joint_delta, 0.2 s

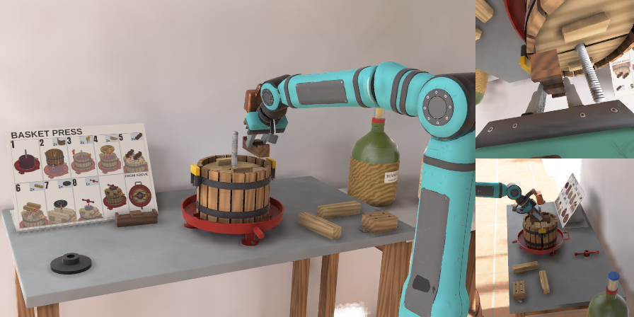R joints 1 -6 106 -12 40 18, 737 -38 259, 64 -14 -76, 21 98 -1, 34. Base. Camera -639 972 660, 80 -55 -26, -56 -83 4

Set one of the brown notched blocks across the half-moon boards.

R494506509530480460466 B500500500
